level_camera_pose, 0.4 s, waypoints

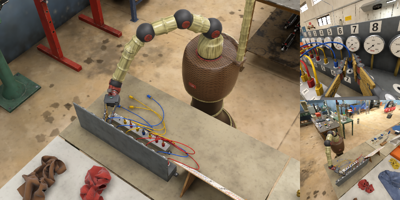R -346 1680 1284, -12 12 -99, -99 2 13, 17. Base. Camera 1792, -4 76 65, 100 6 0
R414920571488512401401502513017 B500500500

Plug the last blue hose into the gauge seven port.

R414921570488512401401502513000 B500501500
